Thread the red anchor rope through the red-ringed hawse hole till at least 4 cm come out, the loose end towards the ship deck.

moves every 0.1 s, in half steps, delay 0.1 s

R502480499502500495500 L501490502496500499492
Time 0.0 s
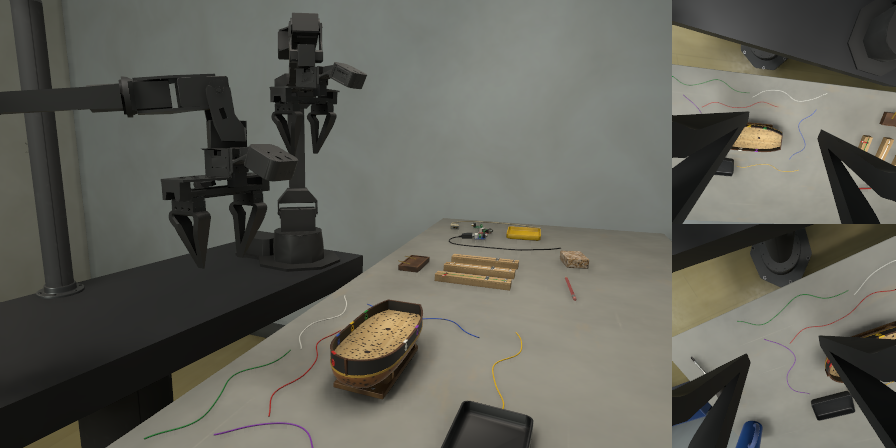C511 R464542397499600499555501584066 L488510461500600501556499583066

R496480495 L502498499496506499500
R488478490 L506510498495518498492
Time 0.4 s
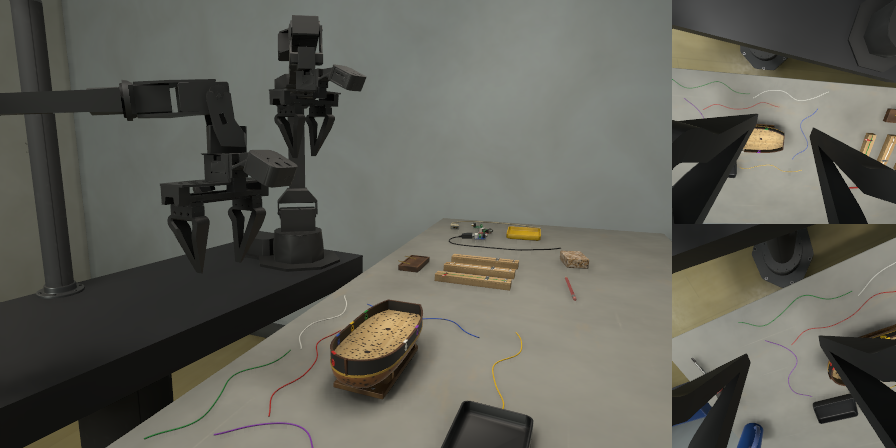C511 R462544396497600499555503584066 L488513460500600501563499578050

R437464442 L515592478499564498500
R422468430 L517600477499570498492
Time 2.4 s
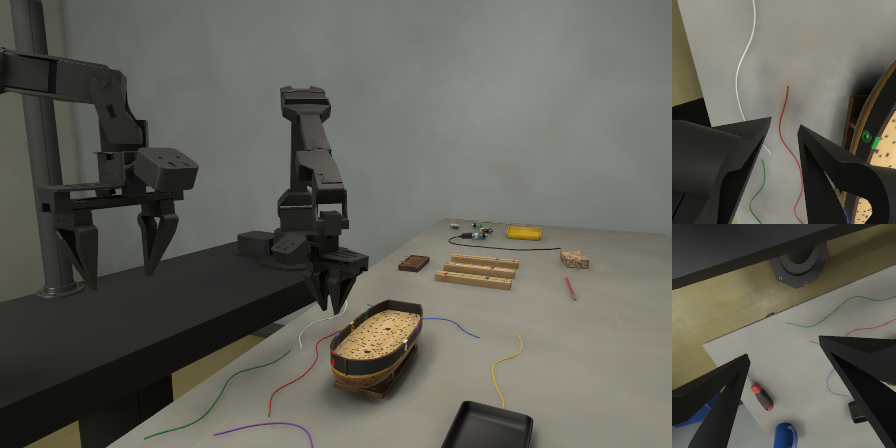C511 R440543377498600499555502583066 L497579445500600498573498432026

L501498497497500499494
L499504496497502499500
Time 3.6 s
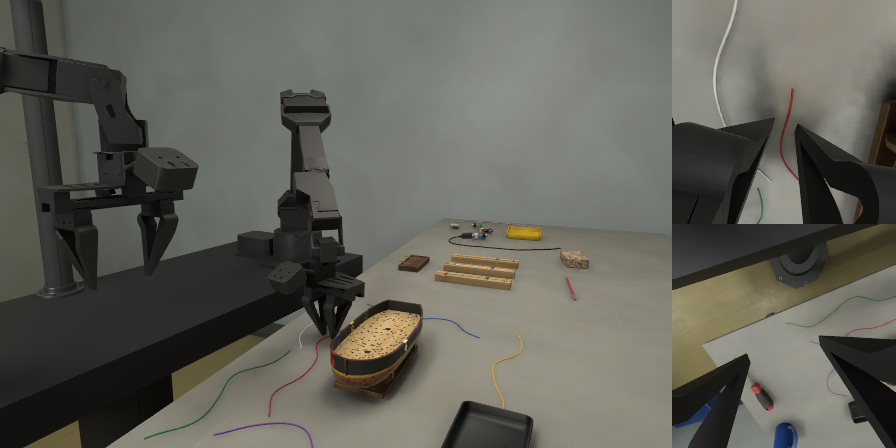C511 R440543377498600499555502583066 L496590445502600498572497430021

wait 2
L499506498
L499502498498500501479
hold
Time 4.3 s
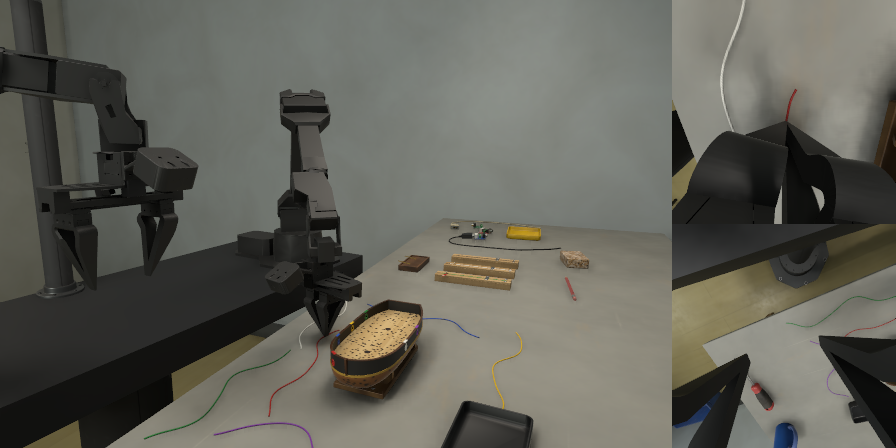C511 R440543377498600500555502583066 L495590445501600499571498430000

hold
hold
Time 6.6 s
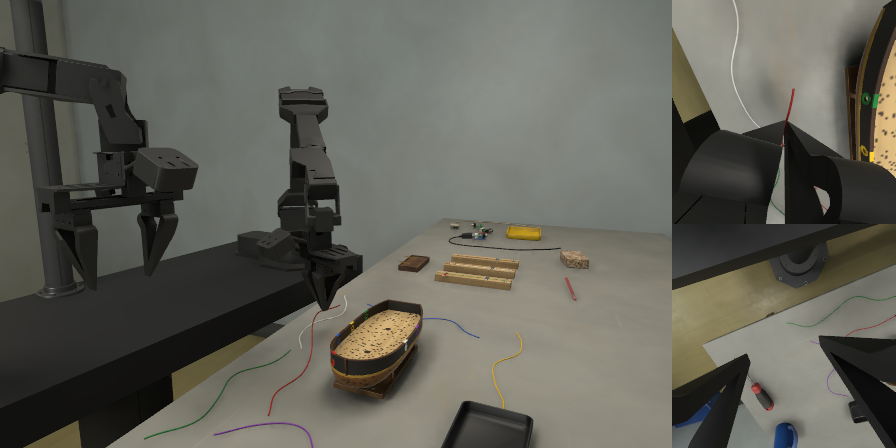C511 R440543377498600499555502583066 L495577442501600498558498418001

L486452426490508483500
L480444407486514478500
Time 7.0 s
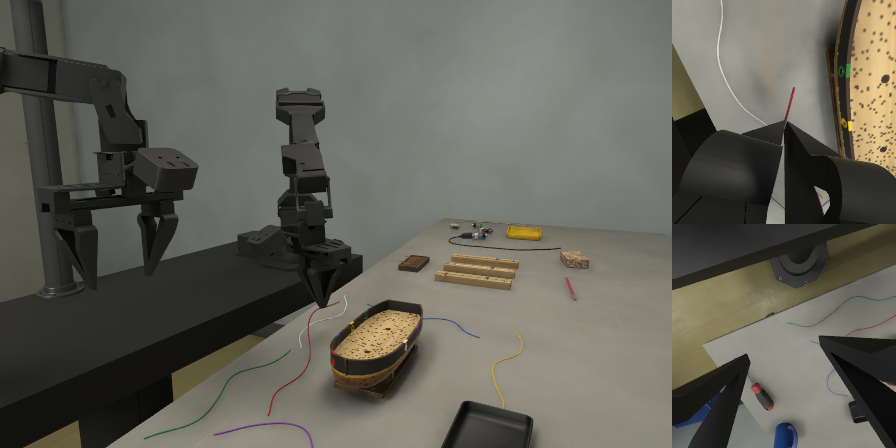C511 R440543377498600499555502583066 L493571432510599494554489416001

L482428385480518473500
L486428384480520473500
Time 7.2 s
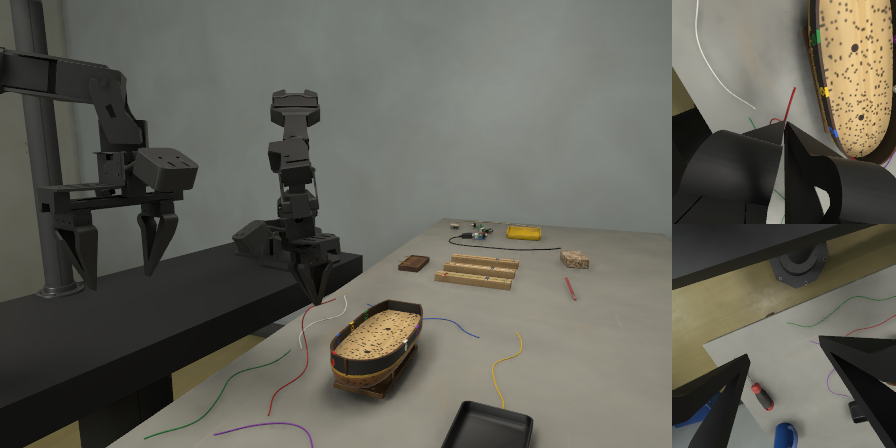C511 R440543377498600499555502583066 L491566423517598489548482414001

L490430383480520473500
L491434380478520474500
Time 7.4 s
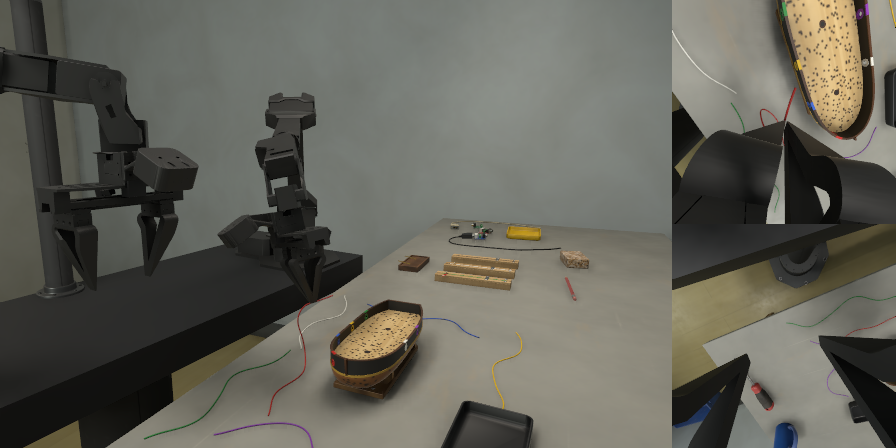C511 R440543377498600499555502583066 L490562414523596483542475413001

L489446379476520475500
L481468381474520475500
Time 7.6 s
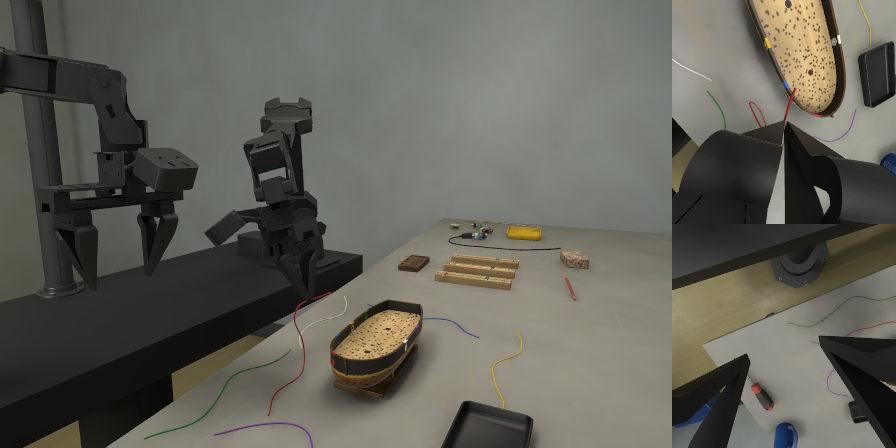C511 R440543377498600499555502583066 L489558405528593477535468412001

L472512404477518478500
L465552432483514483500
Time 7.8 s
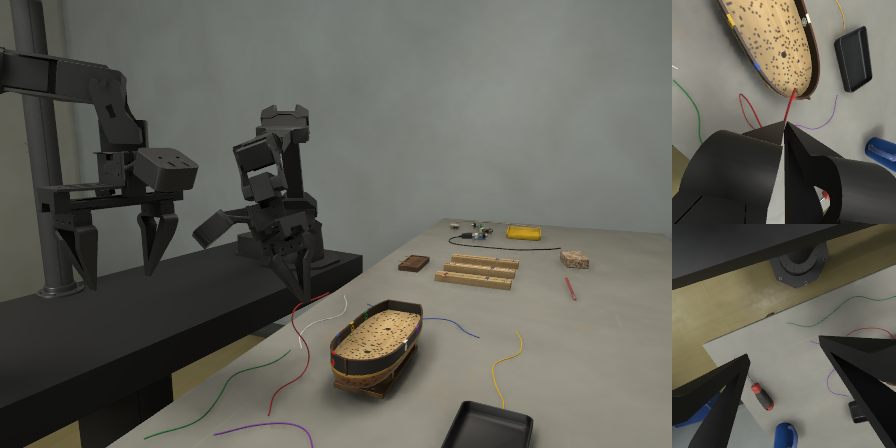C511 R440543377498600499555502583066 L488558396533590471528461412001

L467574456488510490500
L475576473489508493500
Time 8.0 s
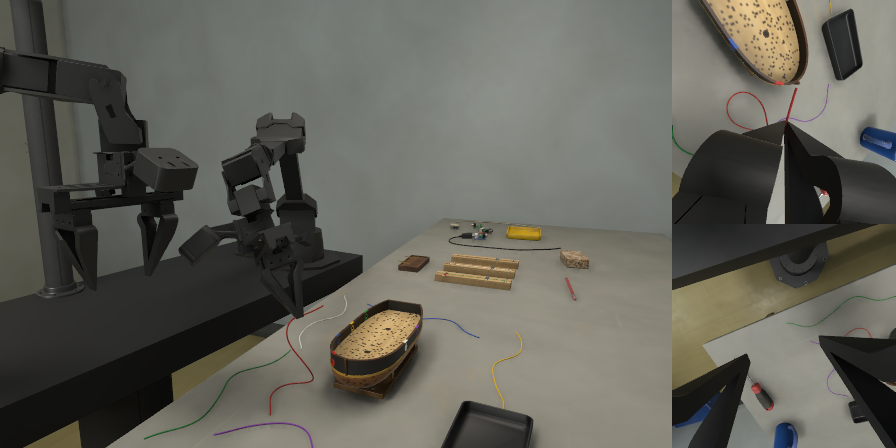C511 R440543377498600499555502583066 L486564392536587466523457413001

L486568484
L494554489
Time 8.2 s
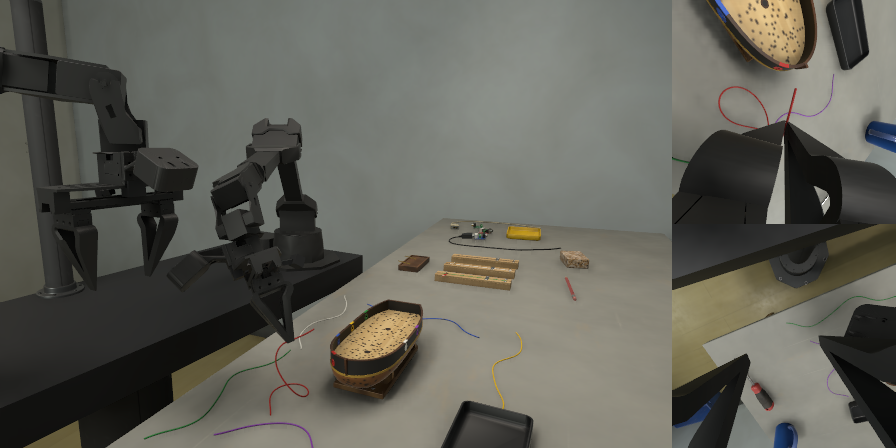C511 R440543377498600499555502583066 L483571390536586464521455413001

L497534492
L498516494
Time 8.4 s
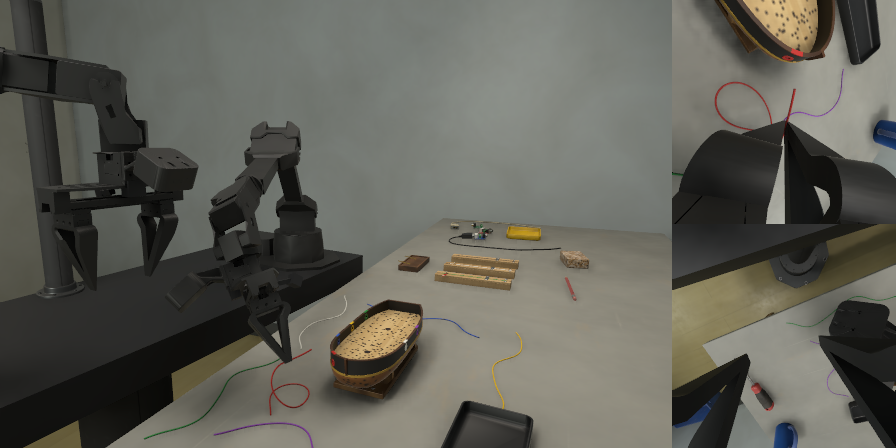C511 R440543377498600499555502583066 L483576389536586463520454413001

hold
hold
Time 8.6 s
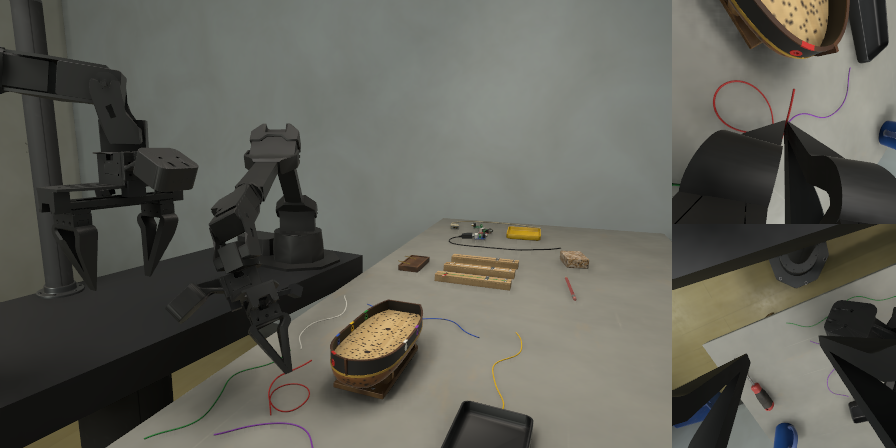C511 R440543377498600499555502583066 L483578389536586463520454413001

hold
hold
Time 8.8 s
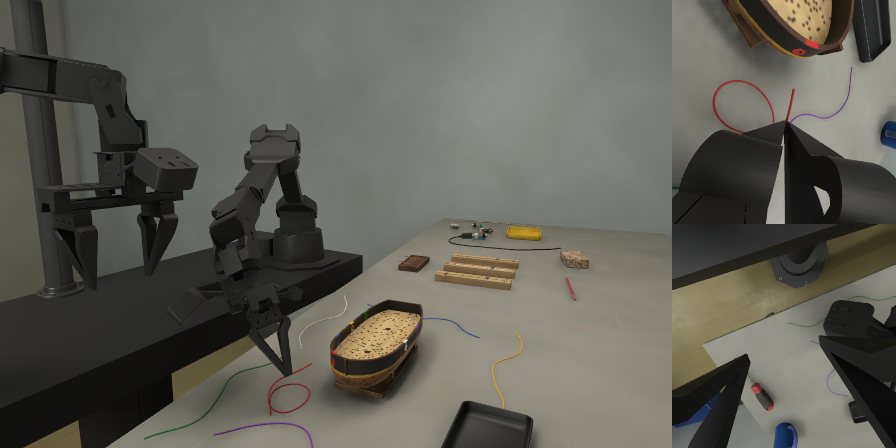C511 R440543377498600499555502583066 L483578389537586463520454413001

hold
L506470494491502499500
L512454492487502498500
L521446493482502498500
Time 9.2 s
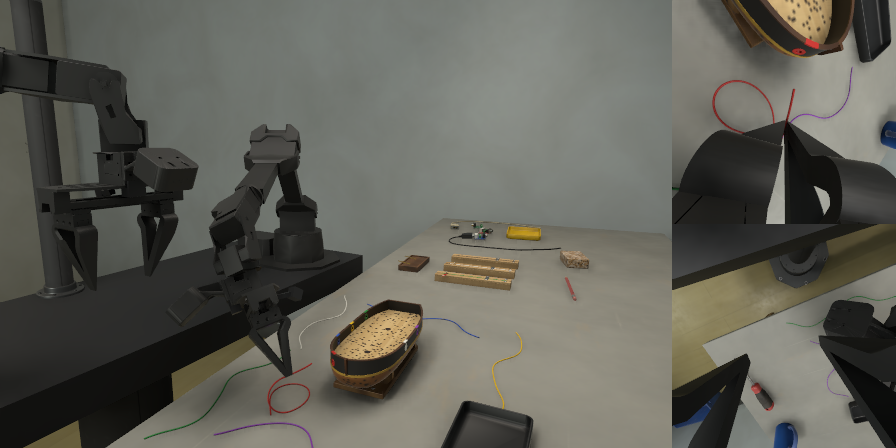C511 R440543377498600499555502583066 L483579389537585463519454413001

L530438494480500497500
L532438495
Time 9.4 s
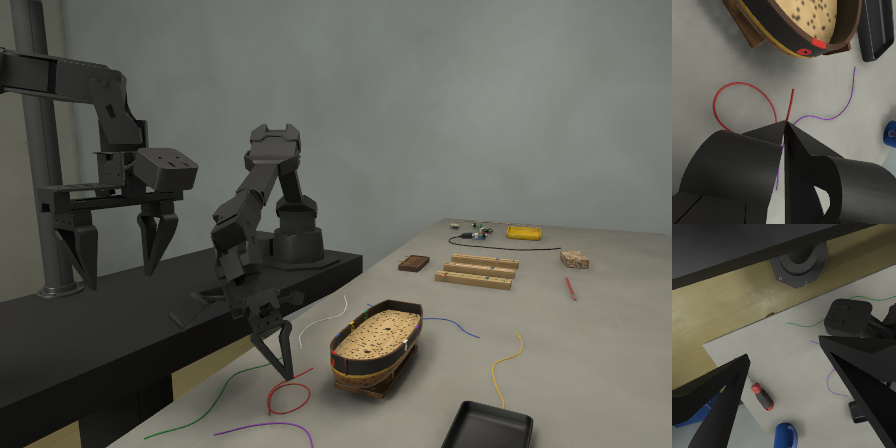C511 R440543377498600499555502583066 L484579390537585461518453414001

L530446496484500497500
L522450496
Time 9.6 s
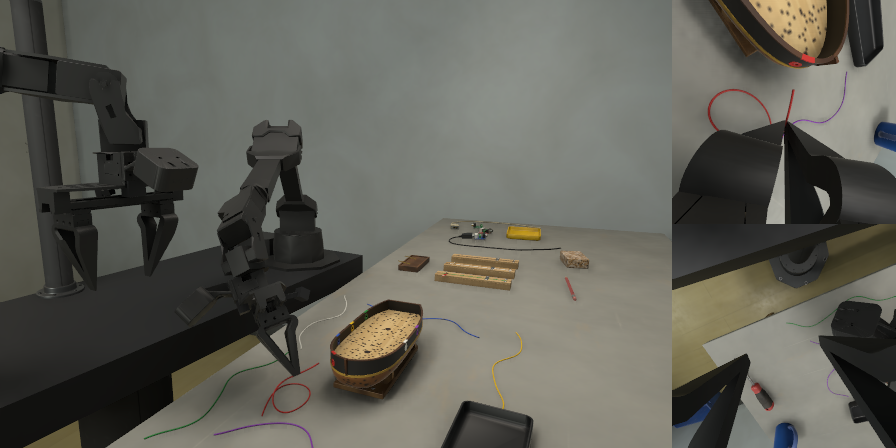C511 R440543377498600499555502583066 L487578390538583459518450415001

L514448493
hold
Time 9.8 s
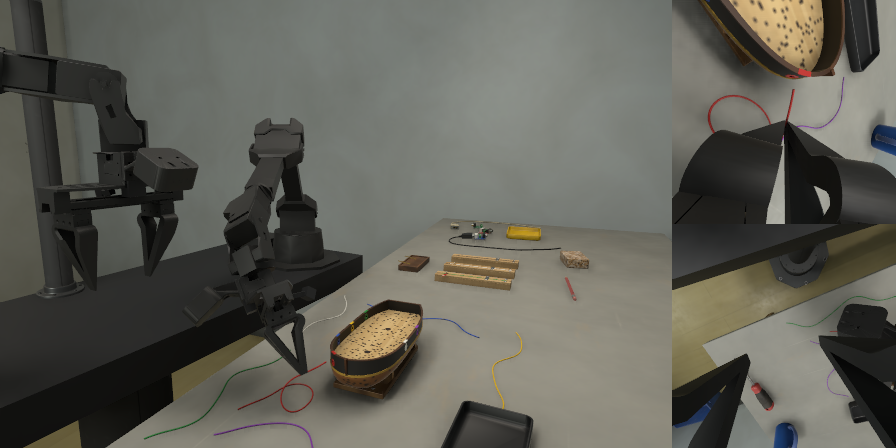C511 R440543377498600499555502583066 L489578391538583459518450415001

L505448490
hold
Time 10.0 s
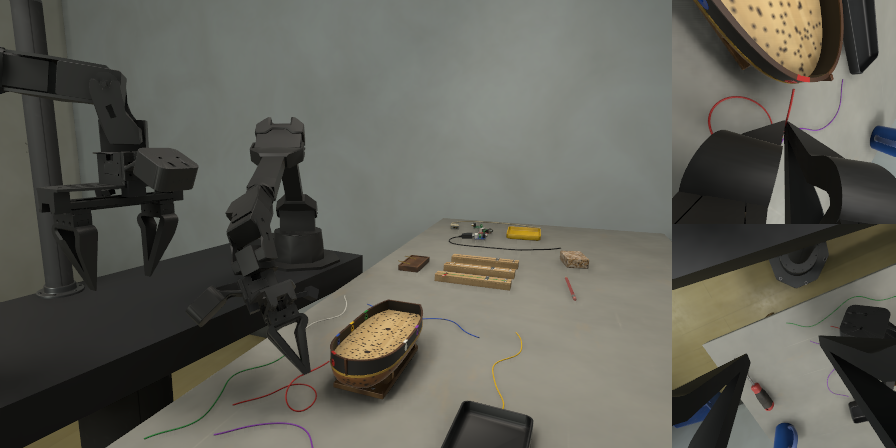C511 R440543377498600499555502583066 L489578391538583458518449416001

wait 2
L504464492496500501500
L506478492503498503500
L506480494
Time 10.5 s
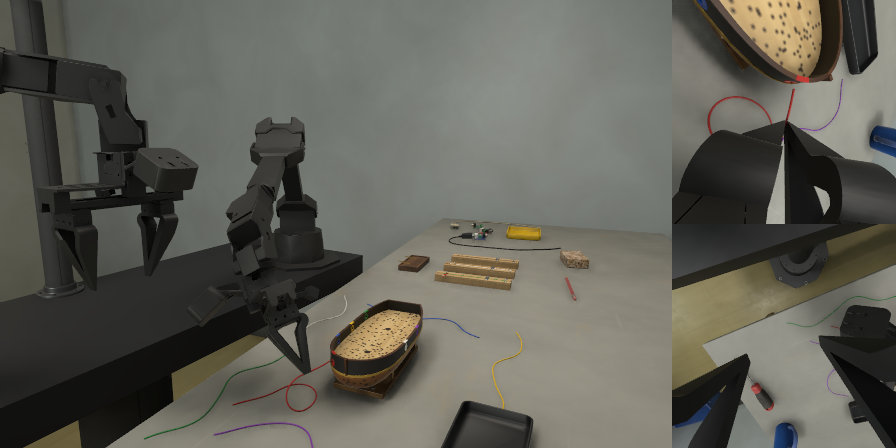C511 R440543377498600499555502583066 L489578391538583459517450415001

L506486494503496503500
hold
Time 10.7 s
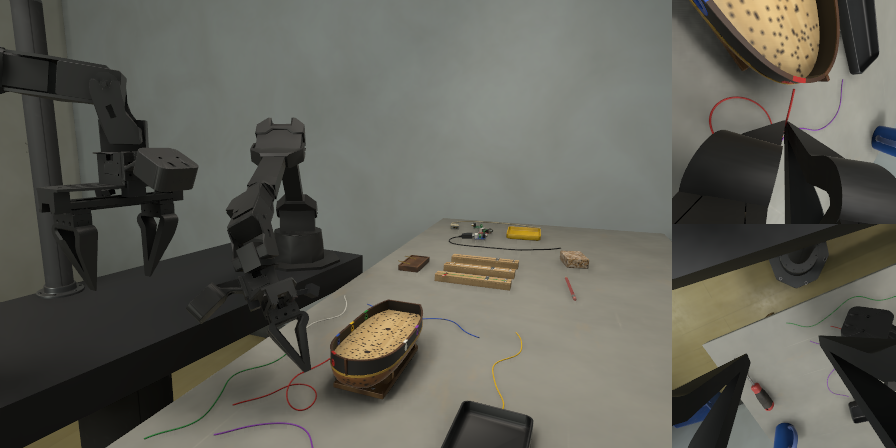C511 R440543377498600499555502583066 L489578391537584461519452414001

hold
hold
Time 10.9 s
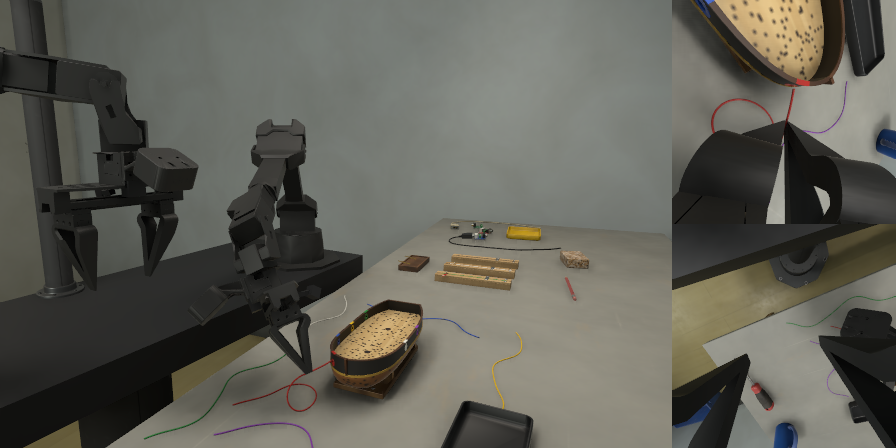C511 R440543377498600499555502583066 L490578391537585463519454414001

hold
R503486501
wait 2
L504476492
L504472494494500502500
L504464494492500503500
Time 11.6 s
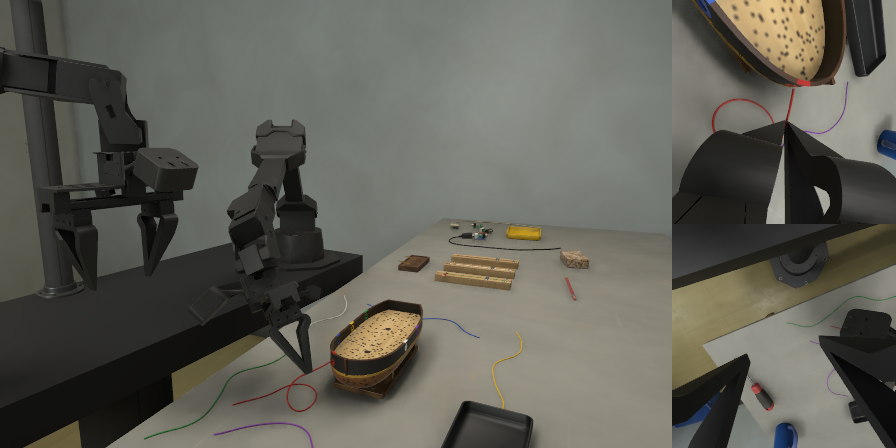C511 R440543377498600499555502583066 L490578391537585463520454413001

L504454492490500501500
L504452492
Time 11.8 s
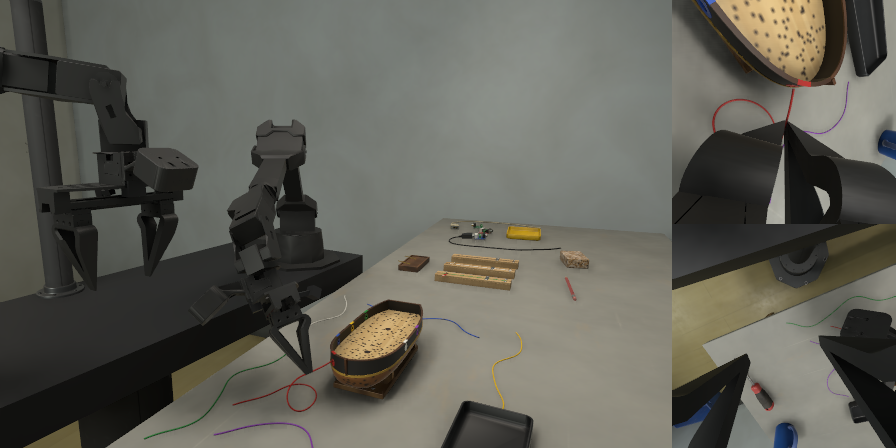C511 R440543377498600499555502583066 L490579391537585463520454413001

L504448492
L508448493
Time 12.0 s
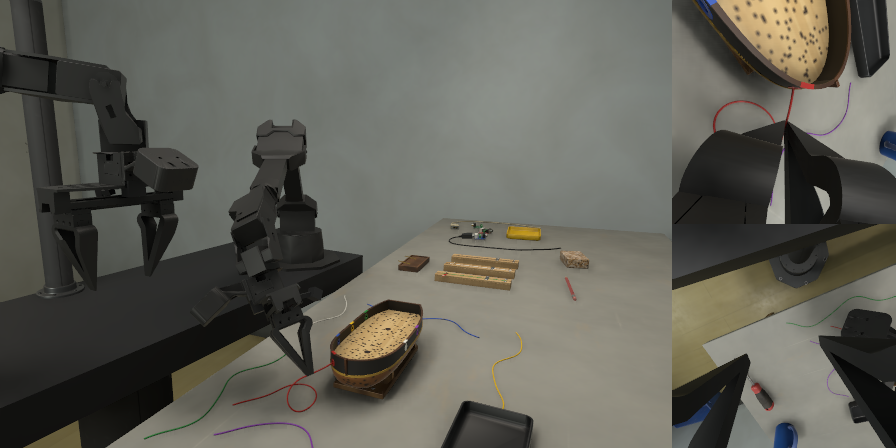C511 R440543377498600499555502583066 L490579392536586463520454413001

L511450494
L515450495
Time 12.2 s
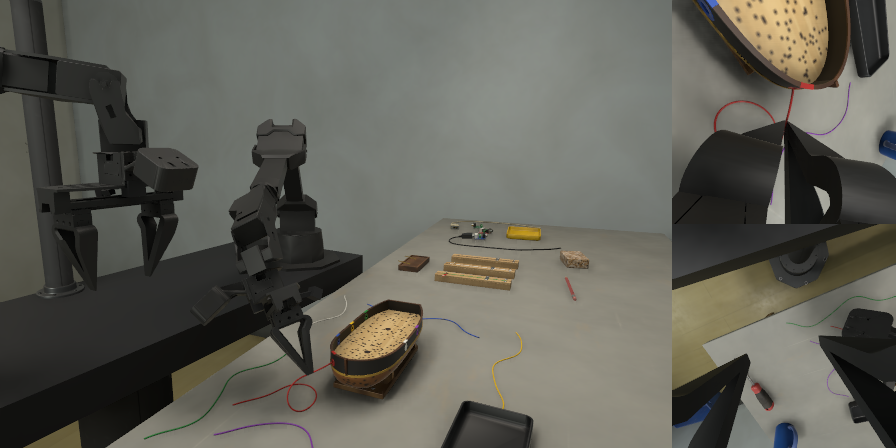C511 R440543377498600499555502583066 L490579392536586463520454413001

L517450494
L514450493
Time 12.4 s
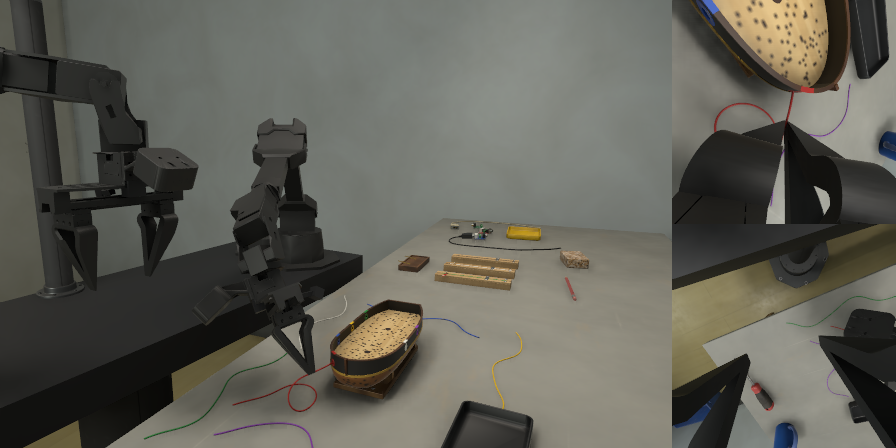C511 R440543377498600499555502583066 L491579392536586463520454413001

L510450492
hold
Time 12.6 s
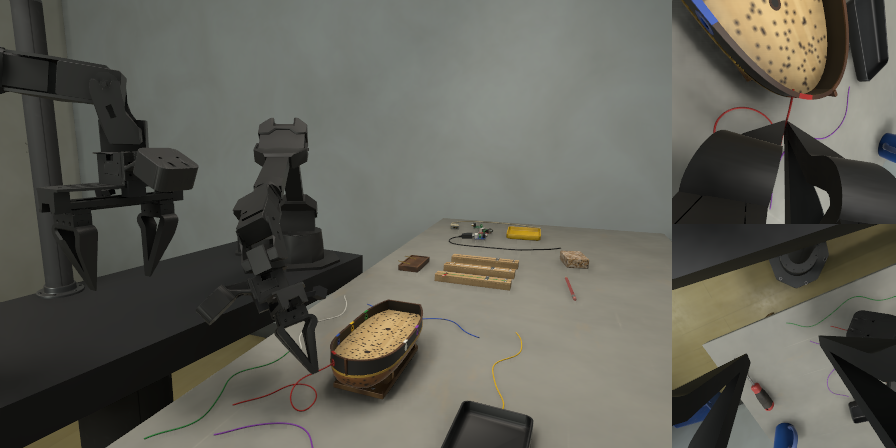C511 R440543377498600499555502583066 L492579392536585463520454413001

L503450490
hold
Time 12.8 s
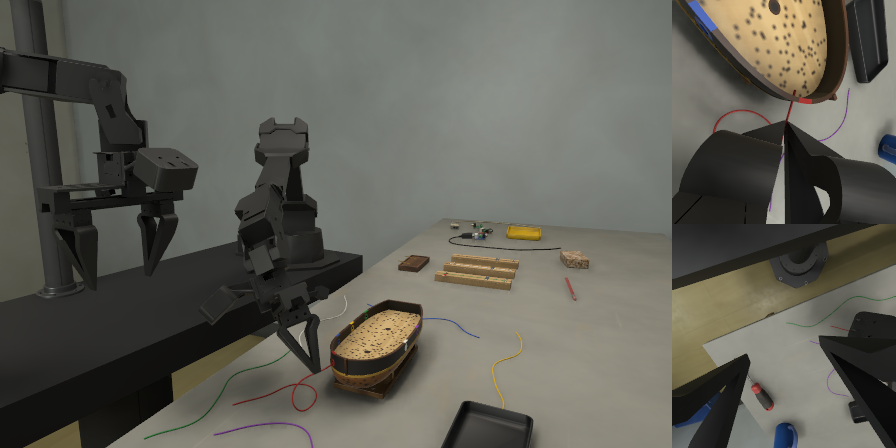C511 R440543377498600499555502583066 L492579393536586463520454413001

hold
L506450492
L511450494
L517450494
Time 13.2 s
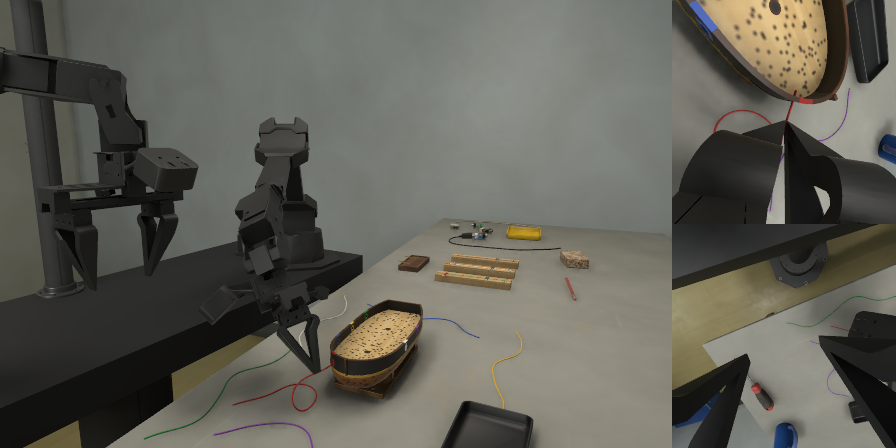C511 R440543377498600499555502583066 L492579393536586463520454413001

L523448494
L523448494
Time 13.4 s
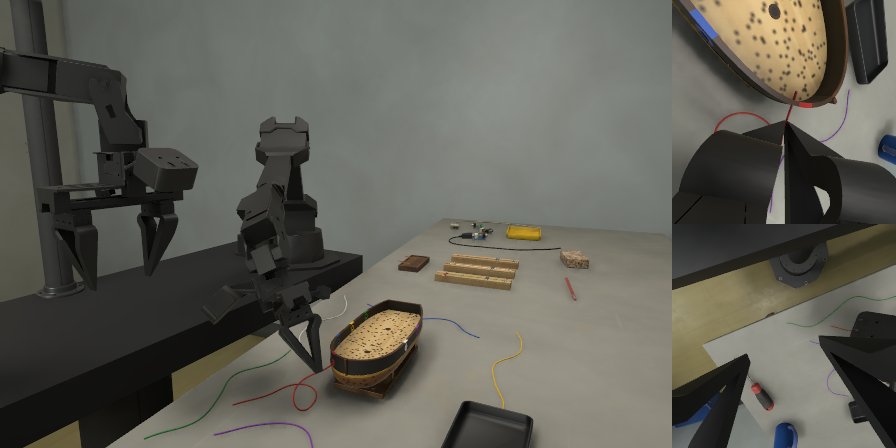C511 R440543377498600499555502583066 L494579393536585463520454413001

L517448494
hold
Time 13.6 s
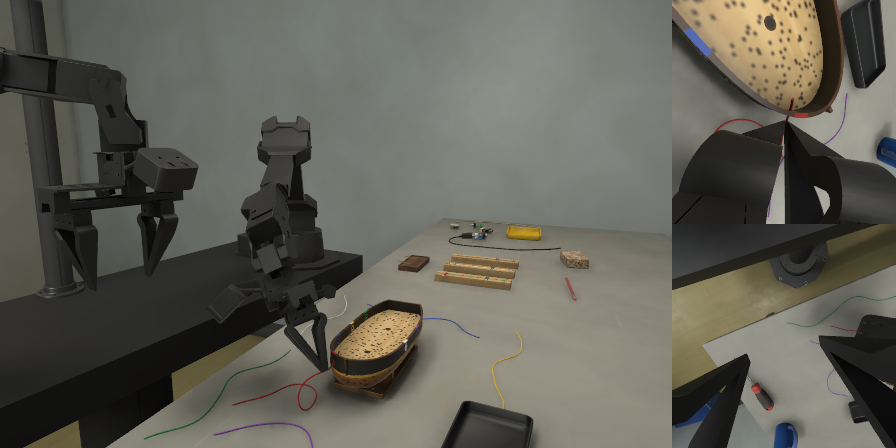C511 R440543377498600499555502583066 L496579393537585463520454414001

hold
hold
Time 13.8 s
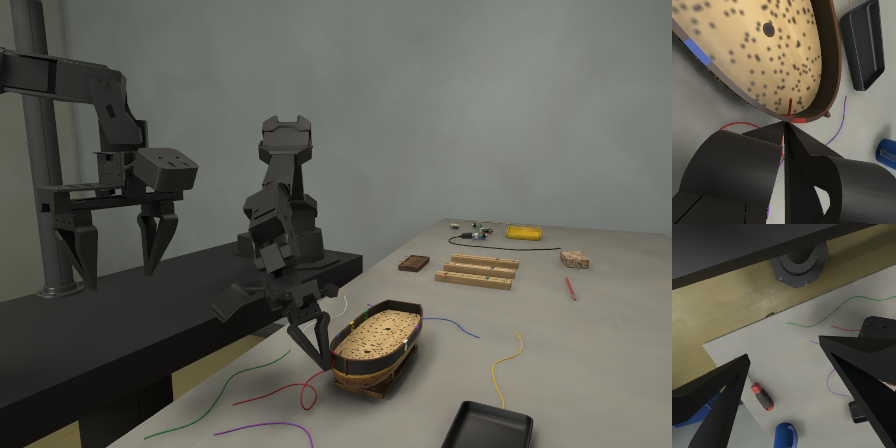C511 R440543377498600499555502583066 L496579394537585463520454414001

L503450490492500501512
hold
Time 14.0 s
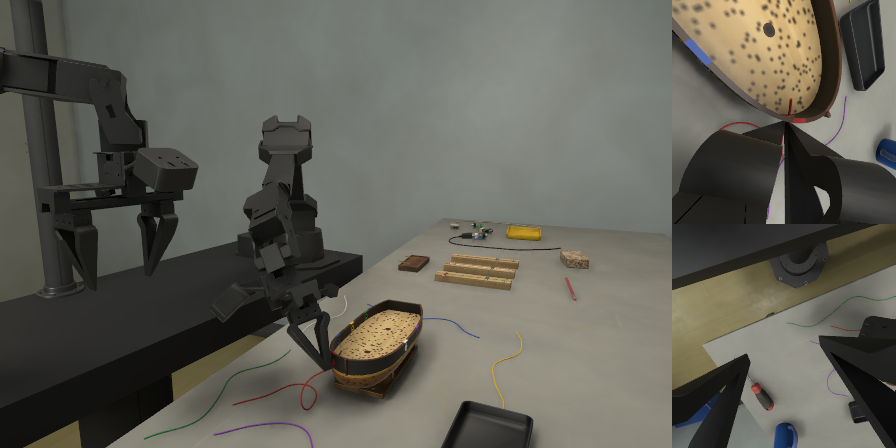C511 R440543377498600499555502583066 L496579394536585463520454413013

L503450490
hold
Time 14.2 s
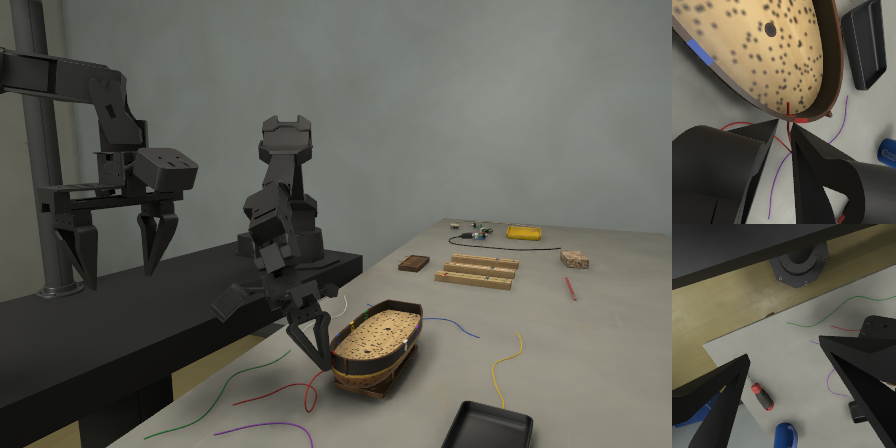C511 R440543377498600499555502583066 L496579394536586464520455413013

hold
hold
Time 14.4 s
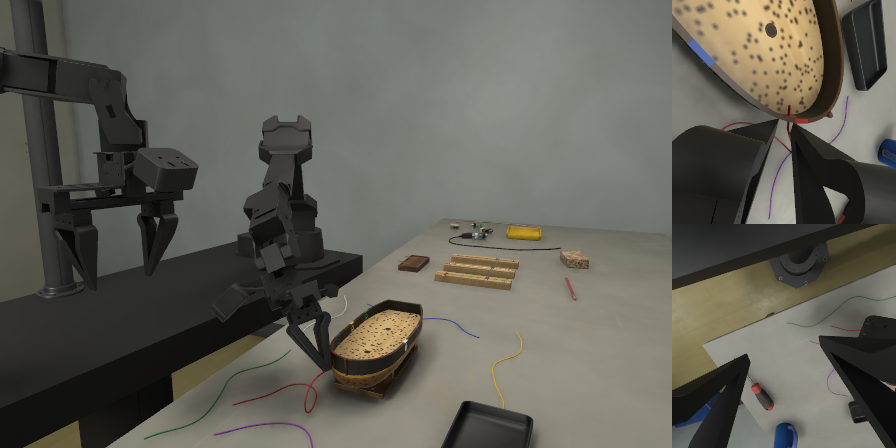C511 R440543377498600499555502583066 L496579394536586464520455413013

L502442487488500502500
L498430488489498506500
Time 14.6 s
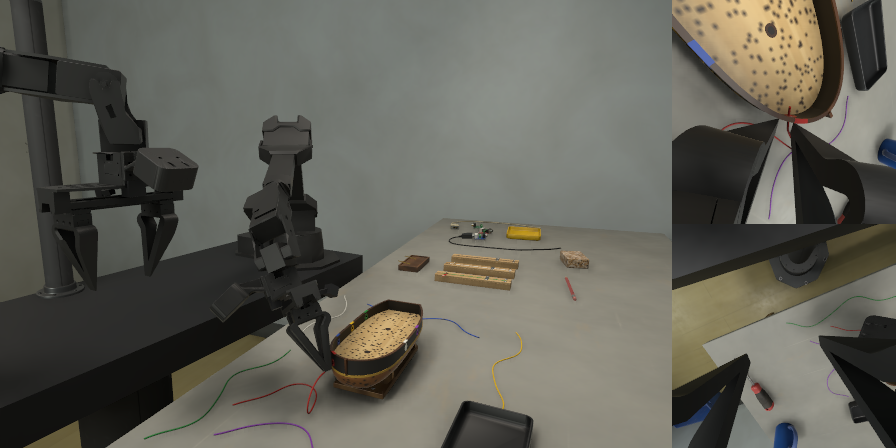C511 R440543377498600499555502583066 L496579394536586464520455413013

L496416489490496514500
L497406492494494524500
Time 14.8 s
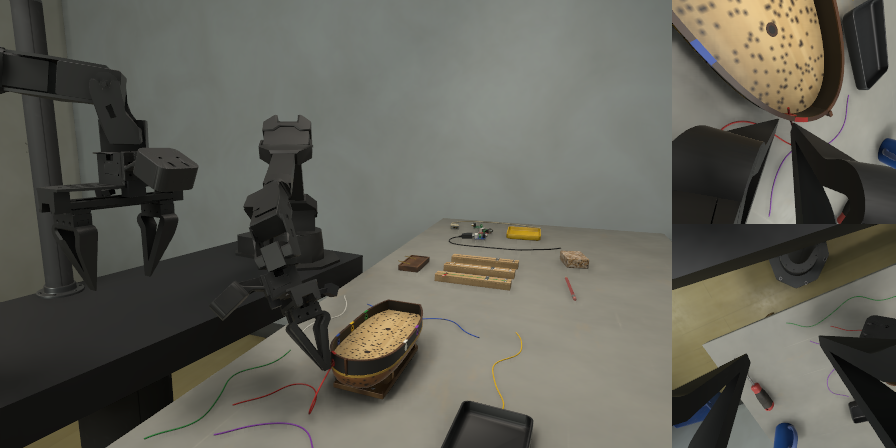C511 R440543377498600499555502583066 L495578394534587464522456413013

L501412496499494534500
L507434495504492541500
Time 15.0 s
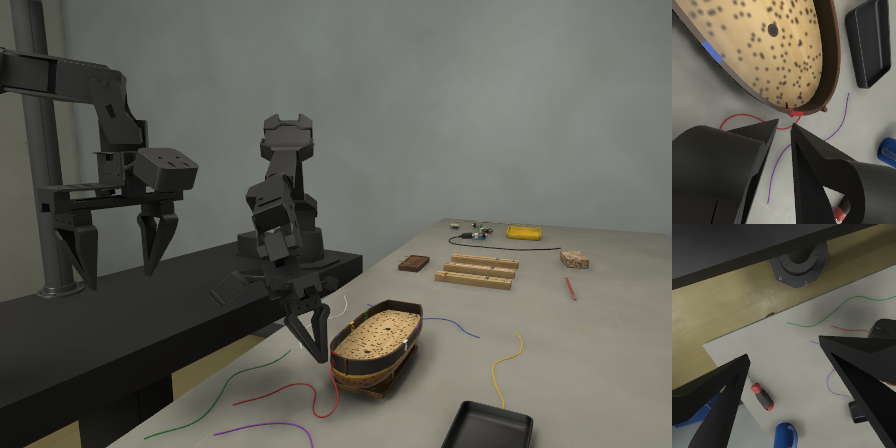C511 R440543377498600499555502583066 L494575395527590467526460412013

L512452492507492544500
L514464486507494542500
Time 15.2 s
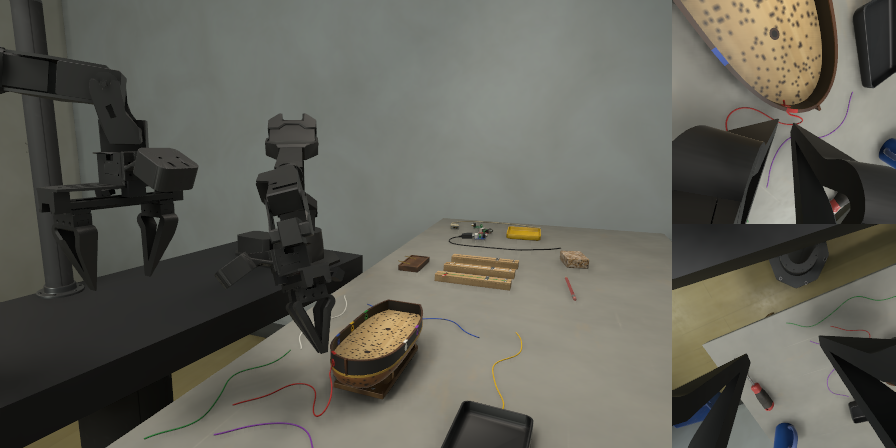C511 R440543377498600499555502583066 L495571395517594469532465412013

L512478487507496538500
L508478487504498528500
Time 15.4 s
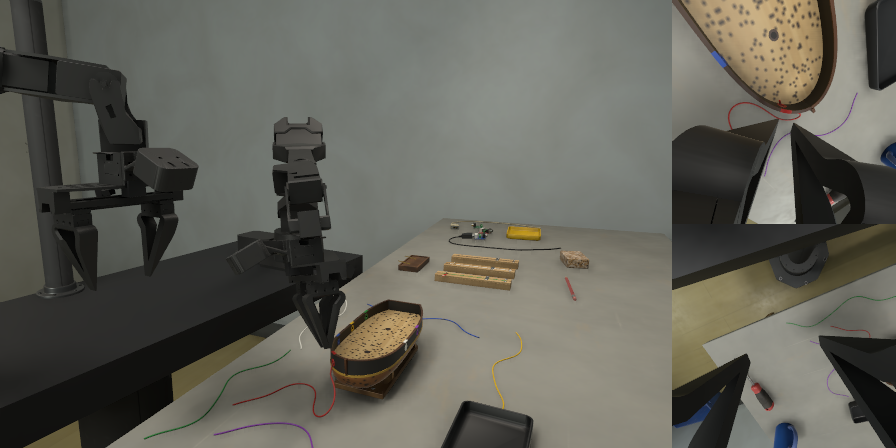C511 R440543377498600499555502583066 L496571394507596473536472411013

L504476488500498517500
L500478489497500510500
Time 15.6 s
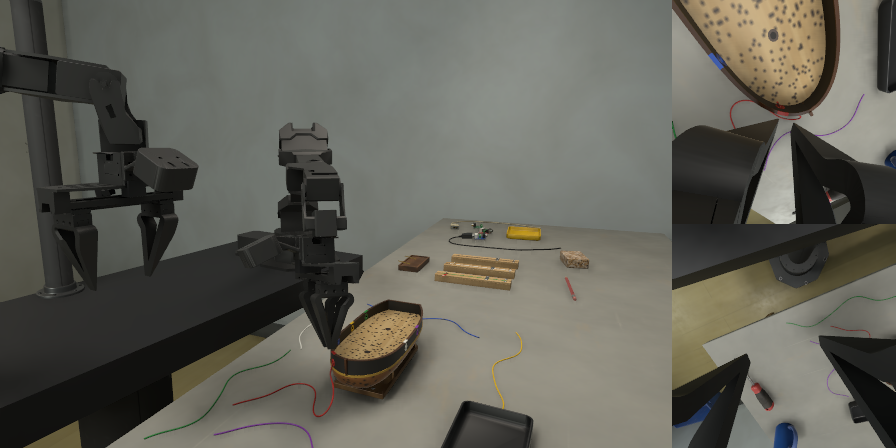C511 R440543377498600499555502583066 L497571394501597475539476411013

L497478491
hold
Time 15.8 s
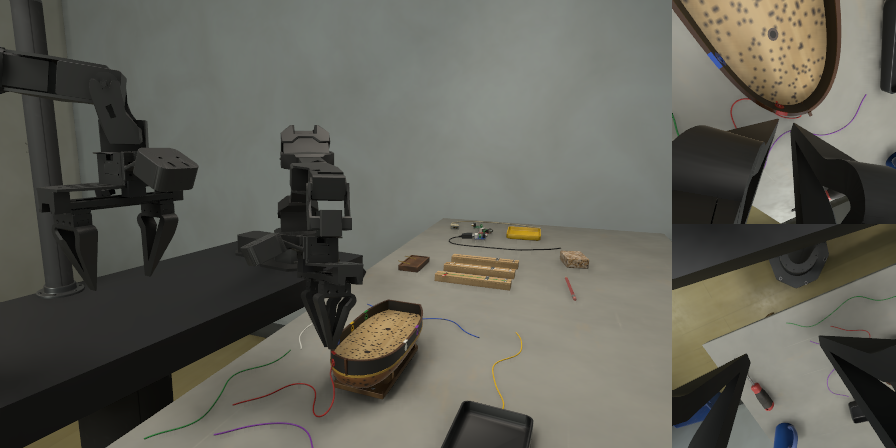C511 R440543377498600499555502583066 L497571394500597475539477411013

hold
hold
L504464494491502503500
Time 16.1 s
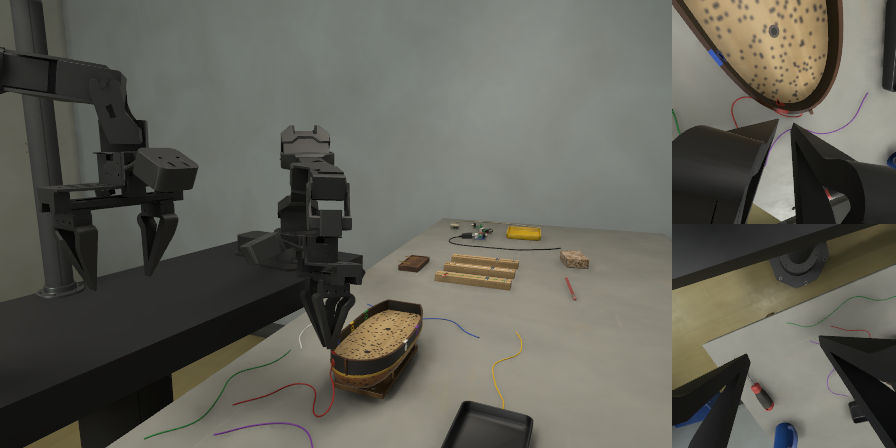C511 R440543377498600499555502583066 L497571394499597475539477411013

L508452497486506509500
L515450501481508517500
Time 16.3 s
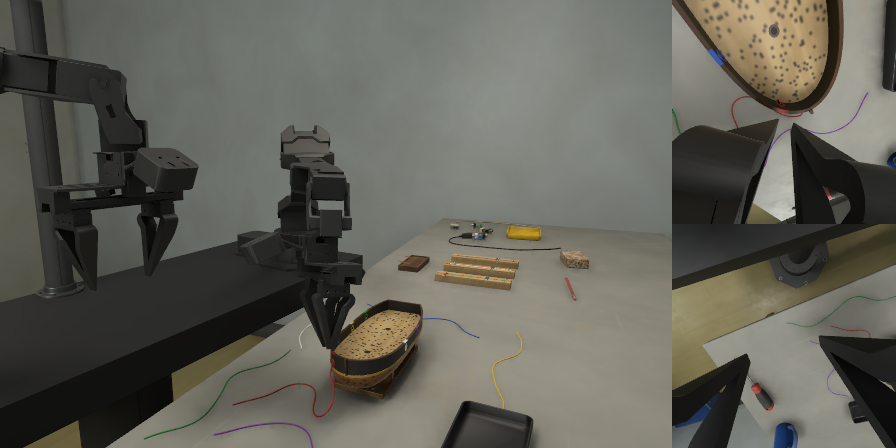C511 R440543377498600499555502583066 L496571394498597475538477410013

L523446505479510524500
L528450507478508529500
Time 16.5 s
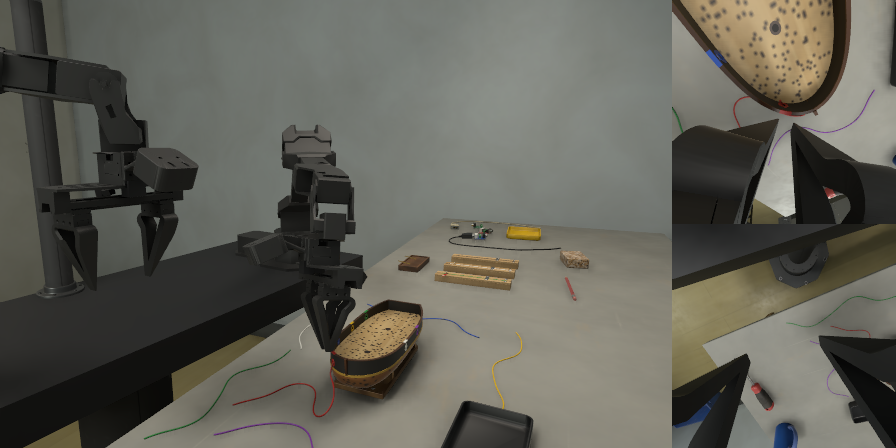C511 R440543377498600499555502583066 L497571394492596473536478410013

L525460510481508530500
L519462510483508529500
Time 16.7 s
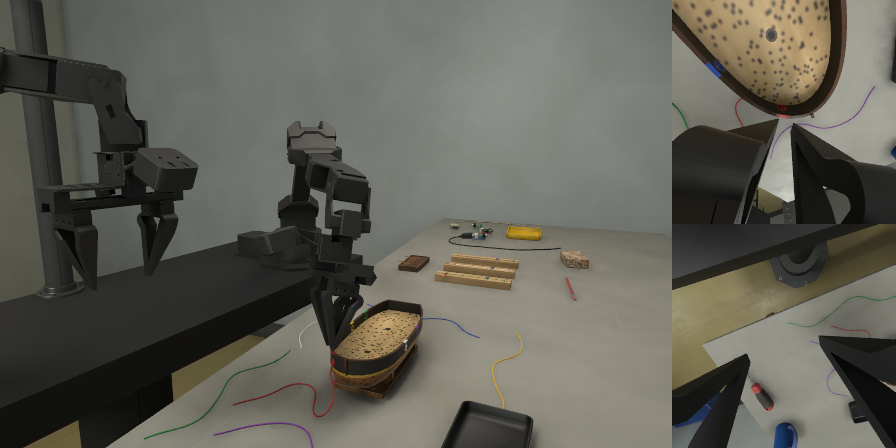C511 R440543377498600499555502583066 L499571396484594470535478409013

L513456508484508527500
L508450504486506520500
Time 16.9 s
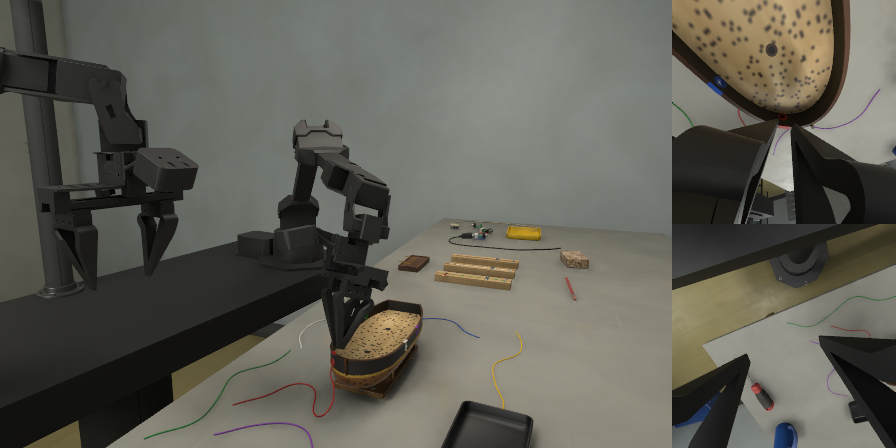C511 R440543377498600499555502583066 L501572397475592469535479409013

L505450502488504513500
hold
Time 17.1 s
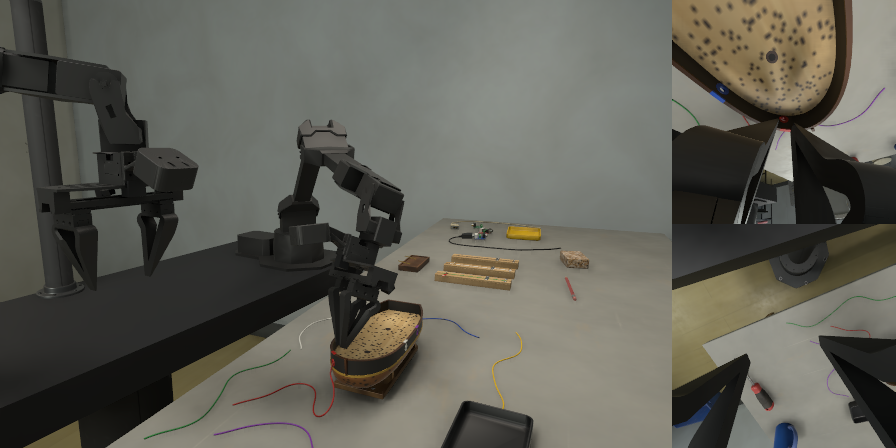C511 R440543377498600499555502583066 L502572398469590468535479409013

hold
hold
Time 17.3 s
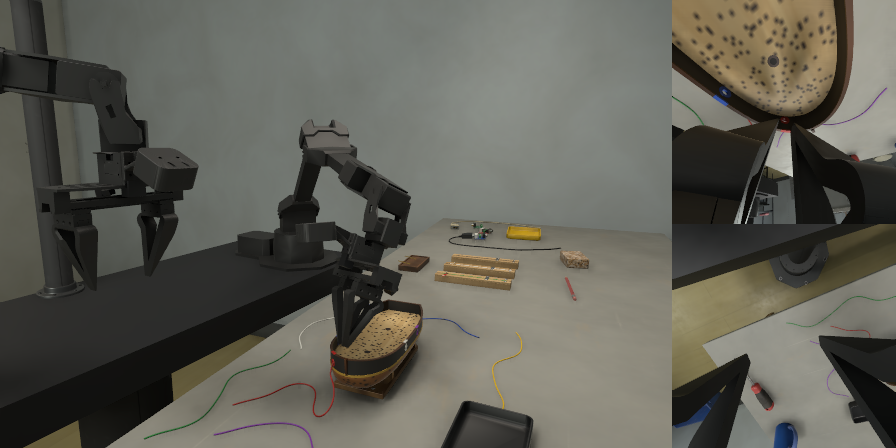C511 R440543377498600499555502583066 L502572398467589468535479408013

L500450494
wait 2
L501470491492502501500
L500488489493504505500
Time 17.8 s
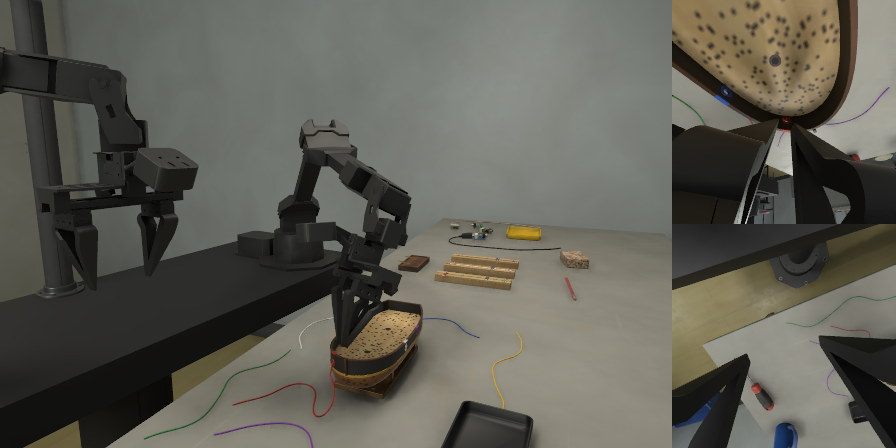C511 R440543377498600499555502583066 L502572398467589468535479408013

L500498487492506507500
L499506485493508509500
